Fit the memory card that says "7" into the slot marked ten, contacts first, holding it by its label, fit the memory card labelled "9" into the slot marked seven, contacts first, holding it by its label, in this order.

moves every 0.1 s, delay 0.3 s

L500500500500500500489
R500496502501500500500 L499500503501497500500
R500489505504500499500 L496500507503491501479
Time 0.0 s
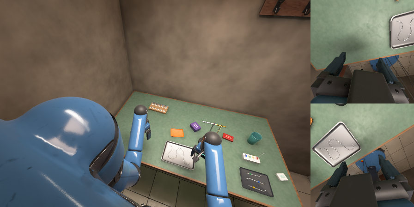C543 R568695327500600500574500432094e557648249 L481695372500600500574500433094e473659296

R501481509506500499500 L493499512504484502500
R501475511508500499500 L491499517506478502471
R502471513510500499500 L489500521508473503500
R502471512510500499500 L487500524509470503489
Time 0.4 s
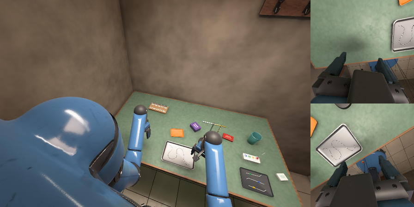C543 R568691328501600504574502433094e557648248 L480695375499600503580503440084e473659297

R502471511510500498500 L486499525510468503500
R501471510510500498500 L486499524510468503489
R501470508510500499500 L486499524509468504500
R501469507509500499500 L486500524509468504490
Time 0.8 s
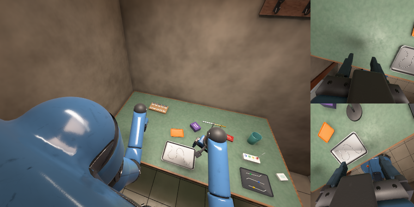C543 R569677335503598520574512434094e557648248 L474695386490599514598512486052e473658301

R501469507509500498500 L486500524510468503500
R501469506510500498500 L486500523510467503489
R501469504510500499500 L486501522510467504500
R500469502510500499500 L486501522510468504500
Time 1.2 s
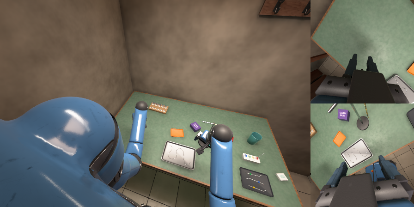C543 R570665338505594533574519436094e557648249 L468695395478596519594516530031e473656306

R500468501510500499500 L487502521509468503500
R500469500509500498500 L487504521509468503500
R500469500509500498500 L488506519509470503500
R499468499510500499500 L490509516509472503500
